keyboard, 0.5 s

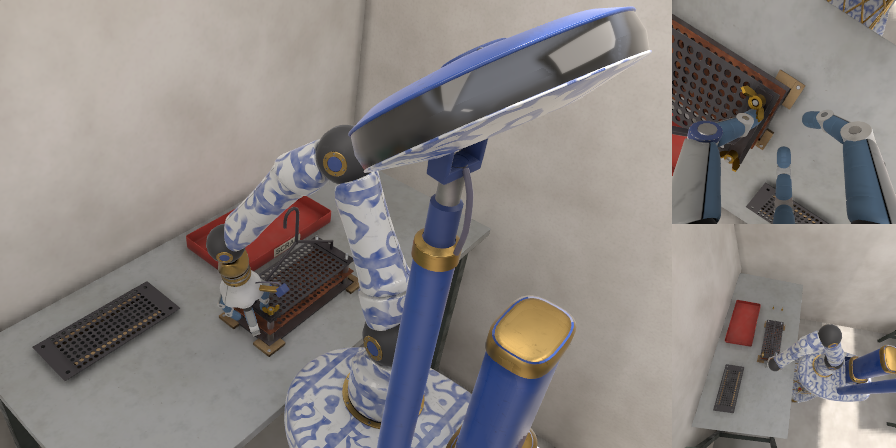R -115 1028 974, 16 97 18, -64 24 -73, 52, tips 0 -37 148, 28 16 146, -28 16 146. Base. Camera 1130, 4 61 79, 100 -7 0

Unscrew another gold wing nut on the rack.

> d39 r2 w1 k3 j2 x4 thumb 0 3 0
